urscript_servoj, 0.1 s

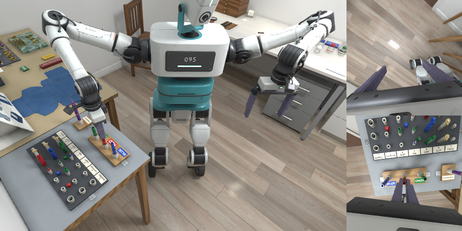R joints -5 114 -6 128 -78 66 -84, 319 -379 112, 1 0 -100, -87 -50 -1, 11. L joints -17 120 35 126 121 -85 48, 327 295 242, 0 0 -100, 0 -100 0, 128. Torso joints 341. Base. Camera 919 -120 831, -70 6 -71, 4 100 4
servoj([-0.0945, 1.9852, -0.1051, 2.2424, -1.3579, 1.1568, -1.4704]) # right
rq_move(233) # right
servoj([-0.2937, 2.0874, 0.6032, 2.1976, 2.1198, -1.4822, 0.8346]) # left
rq_move(0) # left
set_torso([0.341])
set_base([0.000, 0.000, 0.0000])

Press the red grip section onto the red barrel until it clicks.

servoj([-0.0889, 1.9858, -0.1105, 2.2466, -1.3587, 1.1560, -1.4684]) # right
rq_move(207) # right
